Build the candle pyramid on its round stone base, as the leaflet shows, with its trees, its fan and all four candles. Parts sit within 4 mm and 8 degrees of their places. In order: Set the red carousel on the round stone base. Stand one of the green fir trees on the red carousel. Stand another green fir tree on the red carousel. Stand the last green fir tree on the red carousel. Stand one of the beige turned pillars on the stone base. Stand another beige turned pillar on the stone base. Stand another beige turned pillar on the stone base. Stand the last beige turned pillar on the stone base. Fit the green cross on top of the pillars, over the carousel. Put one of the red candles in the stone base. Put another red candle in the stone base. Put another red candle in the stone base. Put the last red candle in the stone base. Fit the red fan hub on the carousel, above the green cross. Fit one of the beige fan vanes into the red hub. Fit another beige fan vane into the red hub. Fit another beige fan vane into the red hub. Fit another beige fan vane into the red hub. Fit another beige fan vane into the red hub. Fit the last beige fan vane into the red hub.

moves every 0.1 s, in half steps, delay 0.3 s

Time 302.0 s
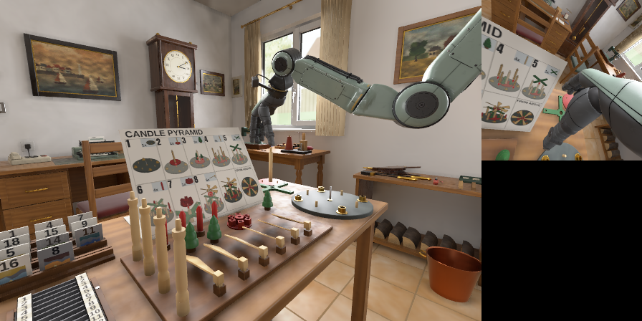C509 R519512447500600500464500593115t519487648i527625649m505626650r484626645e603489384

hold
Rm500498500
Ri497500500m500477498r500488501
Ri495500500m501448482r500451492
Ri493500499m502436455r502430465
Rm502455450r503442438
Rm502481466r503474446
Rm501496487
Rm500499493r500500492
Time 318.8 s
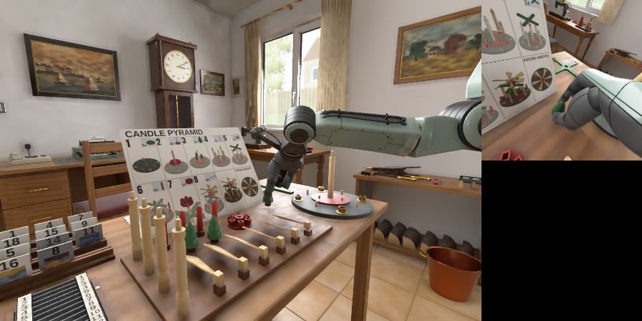C509 R523549417467594512534500594010t519535649i521576650m508553580r486549571e619500364

R605490495500524498500m500501498r500501498
R605492497500526498500
R604494500500526500500r500501499
R604496501500526500500
R605496507500524498500
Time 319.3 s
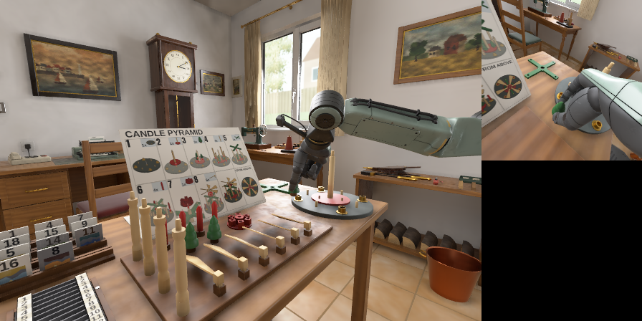C509 R544543416469594517549501587010t519535649i521576650m509553576r486550568e631504361

R604496516500524498500
R596496533500524498500
R580498547502522498500
R557514545502518498500
R534530532502512498500
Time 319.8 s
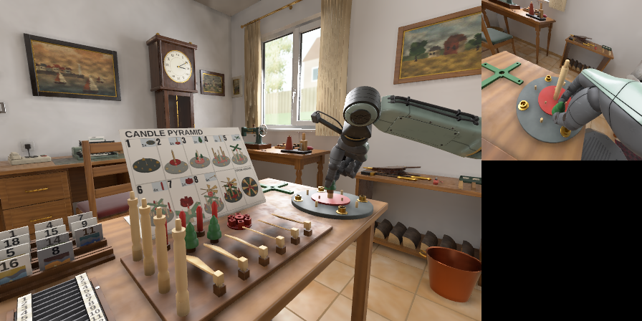C509 R575541419474594523569502572010t519535649i521576650m509554576r486551568e652506357

R515532518
R505524505
R500512500500500500500
hold
hold
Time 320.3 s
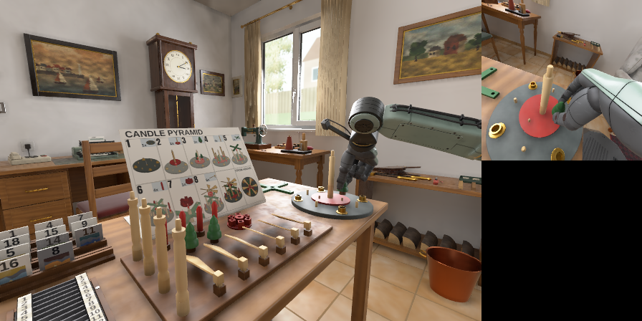C509 R584547427477594526576501565010t519535649i521576650m509554576r486551568e655506356

hold
R500500500
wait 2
R500502500
R500506502
R500510502
R500510500
R500510500
R500512500t502511497
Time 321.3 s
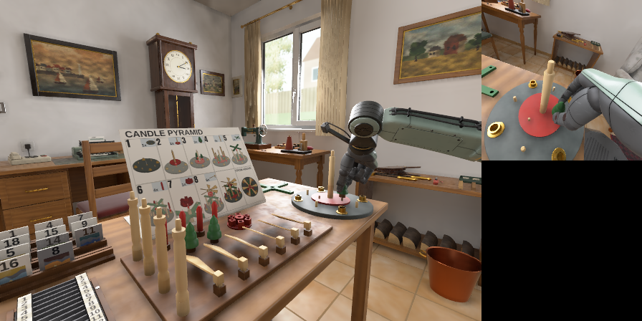C509 R584549427477594526576501565010t519535649i521576650m509554576r486551568e655506356

R500510500
R500508500
hold
R500502500
hold
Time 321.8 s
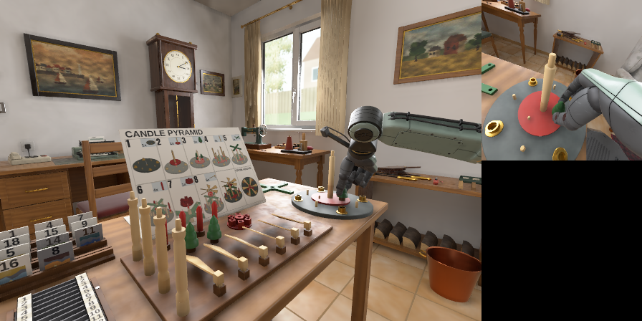C509 R584552427477594526576501565010t520535648i521576650m509554576r486551568e655506356

hold
Rt501505499i500495499
Rt499500500i500499500
Rt500499500i500501500
hold
Rt500499500i500501500
Ri500501500
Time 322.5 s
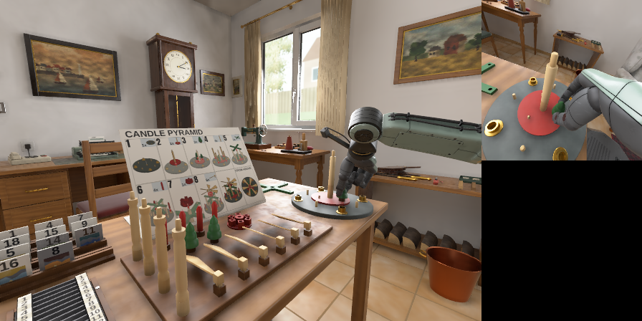C509 R584552427477594526576501565011t520535649i521576650m509554576r486551568e655506356

Rt500495500i499505500m500500501r500500501
Rt500495500i499506500m500499506r500498506
Rm500500507r500499506
Rt500499500m499500507r500499507
Rm499500503r500499506
Rm500500503r500499505
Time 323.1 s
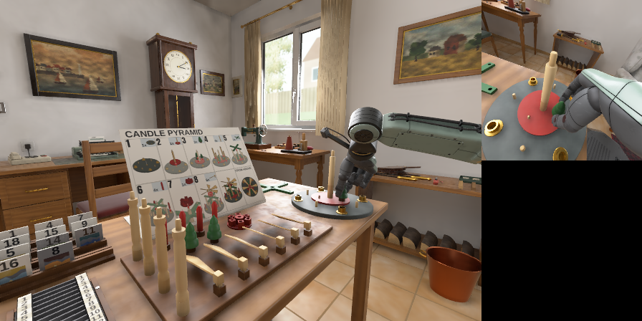C509 R584552427477594526576501565020t519529649i520583650m509553580r486550571e655506356

Rm500500503r500499503
hold
Rm500500503
hold
Rm500500502
R500490500t500497500i499503500
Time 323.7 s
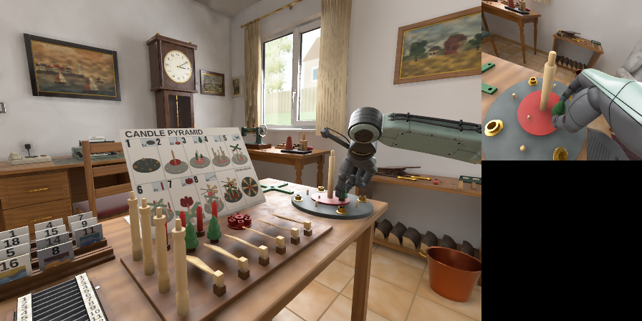C509 R584552427477594526576501565021t519529649i520584650m508553588r486548579e655506356

R500470500t500494500i499505500
R500452500
R500438500
R490442490500492498500
R472462469495478495500
R459482455493468493500
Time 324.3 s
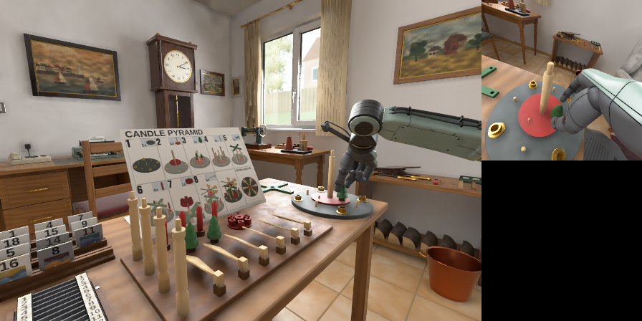C509 R584546427477594526576501565028t519524649i519589650m508553589r486548579e655506356

R455494451492464491500
R455498451494464491500
R453500454494464491500
R451500456494464491500
R448500459494464491500
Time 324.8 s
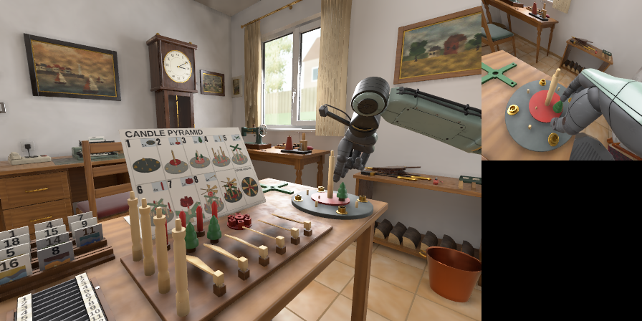C509 R576537418477596517560500580029t519523649i519589650m508553589r486548579e653506357

R446500461494464489500
R447500463496464489500
R445498463496464491500
R443500466496464491500
R443500466498464490500
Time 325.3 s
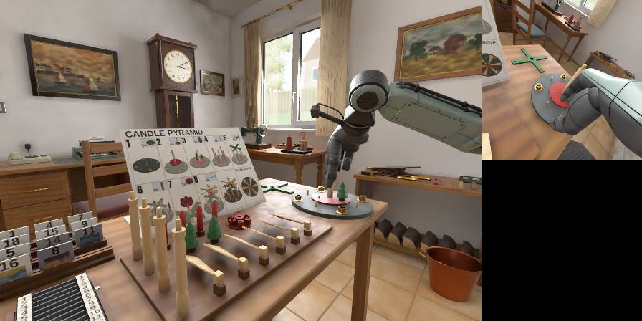C509 R562537406484599505530500595029t519523649i519589650m508553589r486548579e648506358

R443500466500464490500
R441500468500464490500
R441500468500464490500
R441500468502464489500
R441500468503464491500
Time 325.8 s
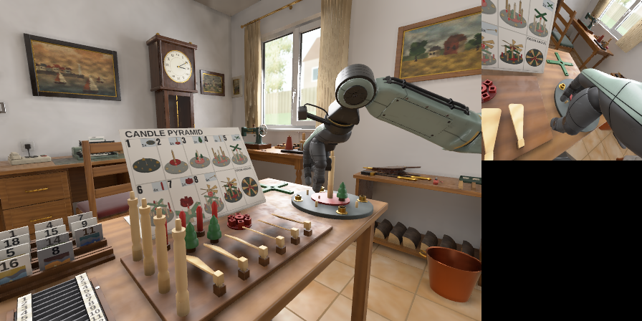C509 R547537396494600500495500600029t519523649i519589650m508553589r486548579e638505358

R439498468503464491500
R440498470504464491500
R440500470504464491500
R439502468505464493500
R439500468505464493500
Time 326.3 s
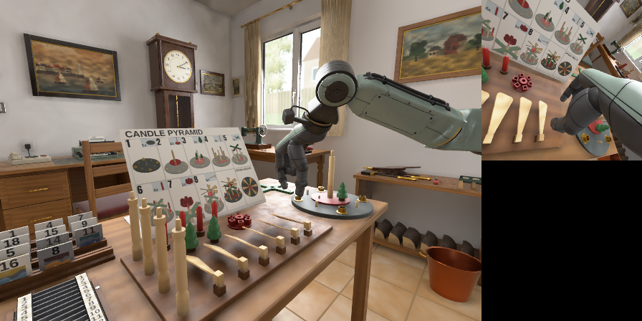C509 R530537387505600502462500592029t519523649i519589650m508553589r486548579e626503358

R441500468507464493500
R441500468507466495500
R442500470507466495500
R442500470509464494500
R441500468509464494500
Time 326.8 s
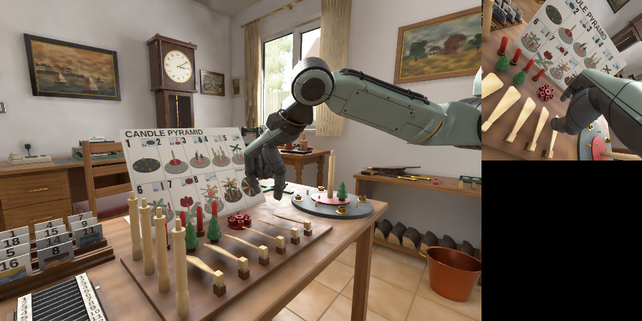C509 R512538378513599511430501571029t519523649i519589650m508553589r486548579e612498356

R443500468509464496500
R444500470508464497500
R443502468508464499500
R441500468510464498500
R444502470510464498500
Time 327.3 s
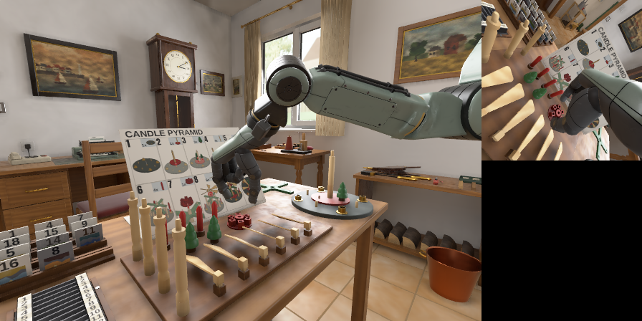C509 R497537371513596523412500547029t519523649i519589650m508553589r486548579e604493354

R446504471510466500500
R453510474508470501500
R459514477506472501500
R469518483504480501500
R482522491502488502500
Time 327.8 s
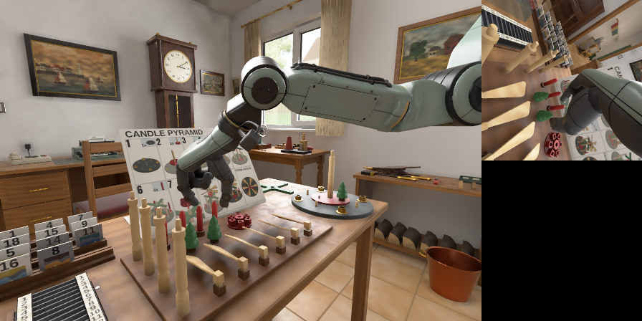C509 R481538363506593536401501515029t519523649i519589650m508553589r486548579e594487351

R493516495500494502500
R500508498500498502500
hold
hold
hold
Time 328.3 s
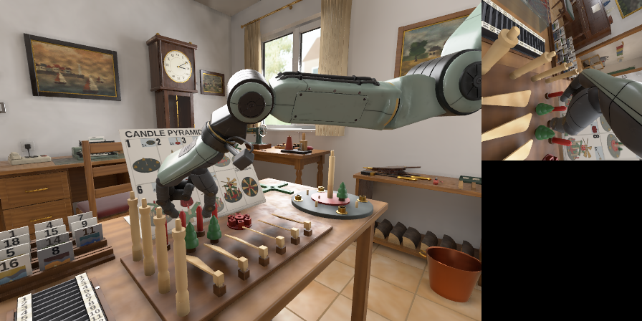C509 R473542360500591540400501499029t519523649i519589650m508553589r486548579e589483350

hold
R500516500
R500534500
R502546500
R502548500
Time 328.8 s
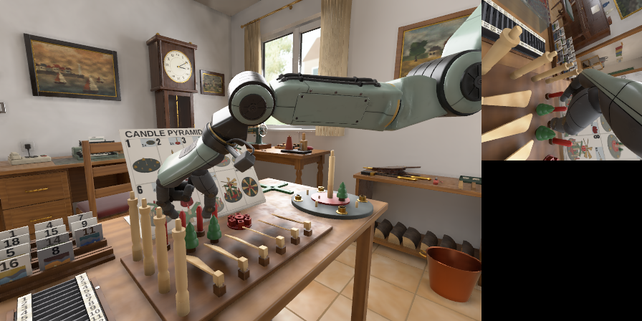C509 R473543359500591541400500499029t519523649i519589650m508553589r486548579e589483350

R502538500
R500522500
R500510500
R500502500
hold
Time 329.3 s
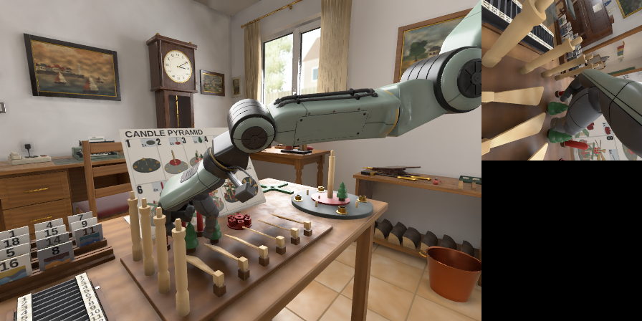C509 R473554359500591541400500499029t519523649i519589650m508553589r486548579e588482350

hold
Rt500503500i500496500
Rt500507500i500493500
Rt500506500i501493500
Rt500505500i501493500
Rt500504500i501493500
Rt500504500i501493500
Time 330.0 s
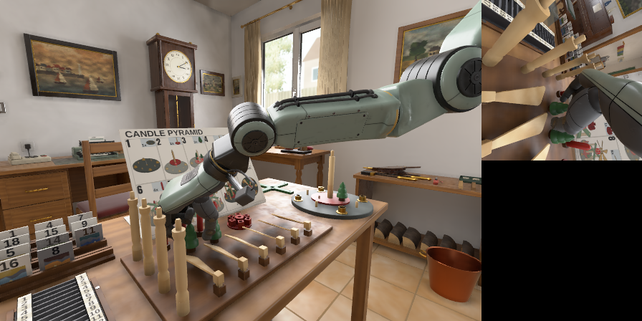C509 R473555359500591541400500499024t519526649i519586650m508553589r486548579e587482350

Rt500504500i501493500
Rt500504500i501493500
Rt500502499i500496499
Rt501507498i501493497m500500498r500500498
Rt501511497i501490496m500500496r500500496
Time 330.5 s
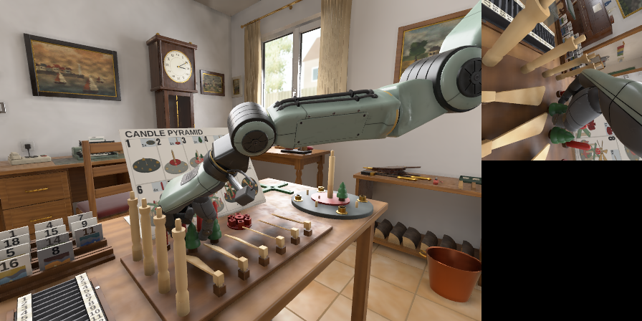C509 R473555359500591541400500499013t520532649i521576651m508553589r486548579e587482350

Rt501512497i501490496
Rt501512497i502489497m500500496r500500496
Rm500500496r500500497
Rm500500496r500501497
Rm500500496r500501497
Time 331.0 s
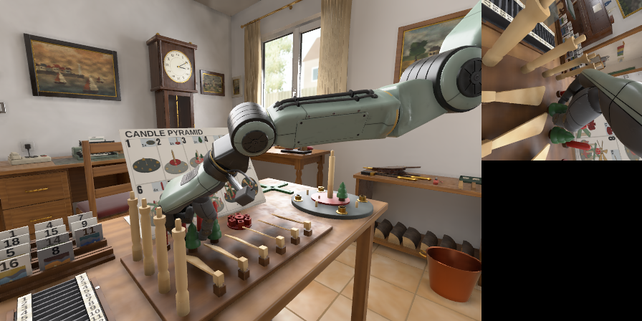C509 R473555359500591541400500499011t520533648i521574650m508553586r486548575e587482350

hold
R500496500m500500497r500501497
R500482500m500500497r500501497
R500466500
R500444500m500501498r500501498
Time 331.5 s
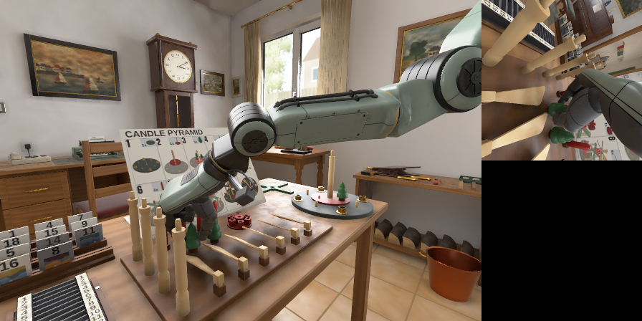C509 R473555359500591541400500499011t520534648i522574650m508553580r486549571e587482350

R505430503
R526430520500506500500
R548442540500512500500
R567466555500514500500
R577486565502518498500
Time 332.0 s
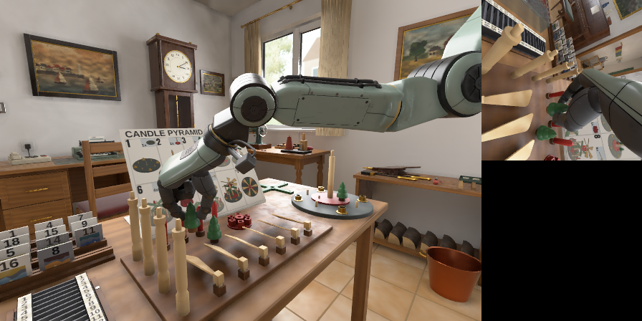C509 R475539361500591540400500500011t520534648i522574650m508554576r486551567e592486351

R582500569502520498500
R582506569502518498500
R582508569502518498500
R582508571502520498500
R582508571500520498500
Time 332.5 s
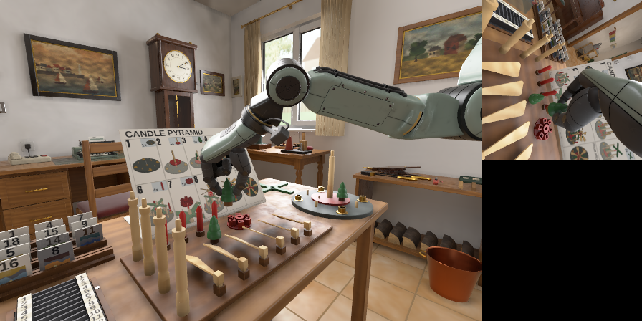C509 R494535376505592540401499514011t520534648i522574650m508554576r486551567e605494355

R582508569500520500500
R582508569502520500500
R582508569502518498500
R582508569502518498500
R582508569502520498500
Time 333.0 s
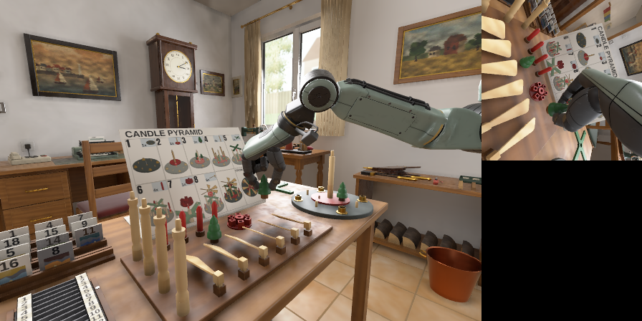C509 R519537396512592538405499532011t520534648i522574650m508554576r486551567e626502360

R582508569502520498500
R582506569502518500500
R581506567502518500500
R579508567502518498500
R579510567502518498500
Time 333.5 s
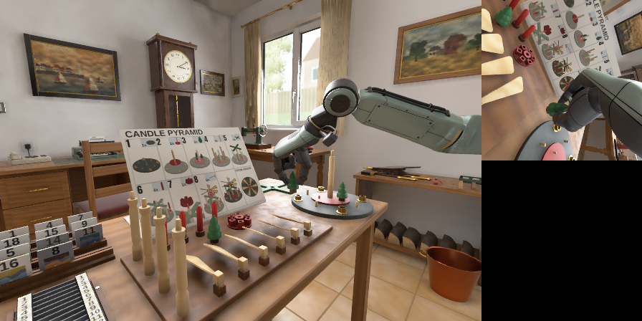C509 R542539414519592535412500548011t520534648i522574650m508554576r486551567e640505361

R577512563500518498500
R560520550500514500500
R541530535502510500500t502511498r500501500
R521532516
R505526505
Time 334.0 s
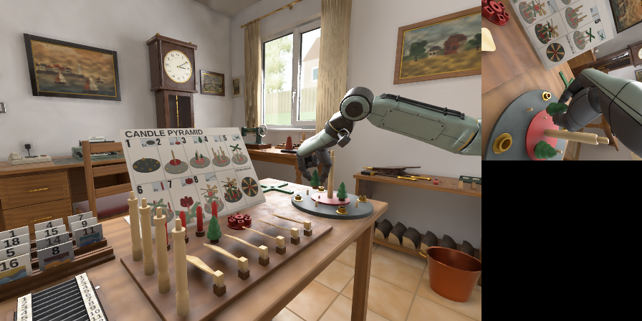C509 R563542430524592531421500561011t520534648i522574650m508554576r486551567e650506359

R498514500
hold
hold
hold
hold
